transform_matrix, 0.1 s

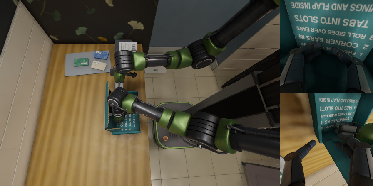R 565 -126 970, 18 43 -88, -10 90 42, 54, tips 0 -36 145, 12 38 147, -12 32 146. L 565 -13 884, 7 -23 -97, 2 97 -23, 25, tips 0 22 145, 12 -21 146, -12 -20 146. Base. Camera 505 143 1675, -8 -33 -94, -100 6 7
right matrix: -0.979 -0.100 0.180 0.565 -0.013 0.902 0.431 -0.126 -0.206 0.419 -0.884 0.970; gripper: 0.054; thumb: 0.000 -0.036 0.145; index: 0.012 0.038 0.147; middle: -0.012 0.032 0.146
left matrix: -0.997 0.021 0.068 0.565 0.005 0.974 -0.227 -0.013 -0.071 -0.226 -0.971 0.884; gripper: 0.025; thumb: 0.000 0.022 0.145; index: 0.012 -0.021 0.146; middle: -0.012 -0.020 0.146
base: 0.000 0.000 0.000

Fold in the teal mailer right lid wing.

right matrix: -0.978 -0.103 0.179 0.584 -0.016 0.902 0.432 -0.113 -0.206 0.420 -0.884 0.969; gripper: 0.055; index: 0.012 0.036 0.147; middle: -0.012 0.037 0.146
left matrix: -0.998 0.025 0.063 0.563 0.008 0.969 -0.246 -0.012 -0.067 -0.245 -0.967 0.867; gripper: 0.046; thumb: 0.000 0.042 0.149; middle: -0.012 -0.021 0.146
